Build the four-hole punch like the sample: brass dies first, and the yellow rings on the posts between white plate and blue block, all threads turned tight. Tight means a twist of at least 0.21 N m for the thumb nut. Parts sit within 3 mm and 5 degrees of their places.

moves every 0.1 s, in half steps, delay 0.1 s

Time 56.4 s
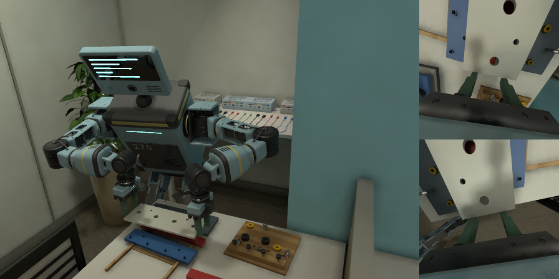C522 R420683514497600502458500409050e349628539 L491683481503600499543500590050e553619524

hold
R523494501 L483498514
R524494507 L487498522
R529494518 L491498531
R533494527 L495498542503500505500
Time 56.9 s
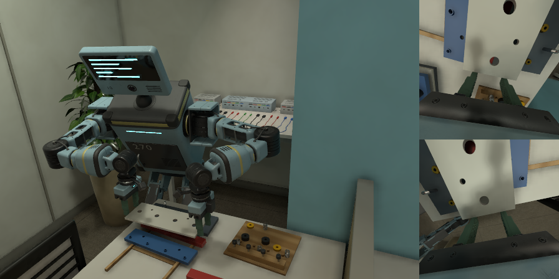C522 R421683516497600502458500409050e349629539 L492683483502600499543500590050e554619525

R538494540496498493500 L501498555503498505500
R542494550 L505498567
R543494554496498493500 L508500570
R543494552 L508500570503498505500
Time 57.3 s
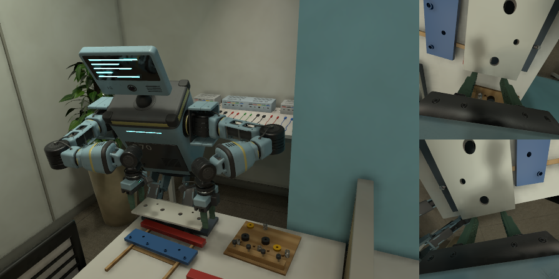C522 R425683526497600501459500409050e350629539 L497683494503600499542500591050e560620532

R539496542498498492500 L504500561
R534498533498498492500 L499500548
R529502518 L491506533
R524506507496498493500 L489510521
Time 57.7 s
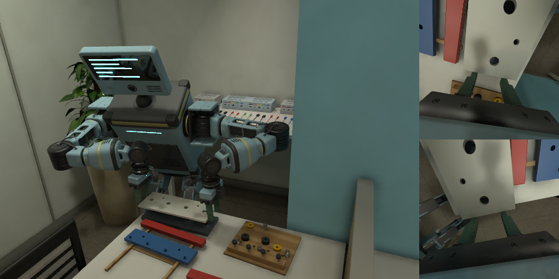C522 R429683535497600502459500409050e353630538 L501683503503600499542500591050e566620540

R520508499 L485512514
R519506495 L482510510
L482506510
R519498494
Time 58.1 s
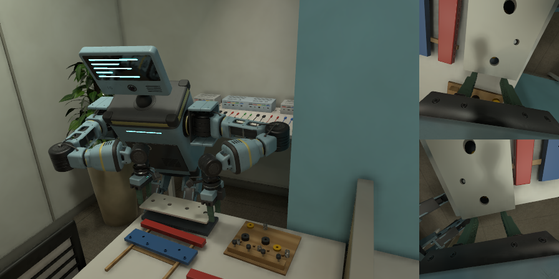C522 R430685536497600502460500409050e354631538 L501686505503600499542500591050e567621541

hold
L481500508
hold
L482500510504498507500
hold
R517500494 L482502510
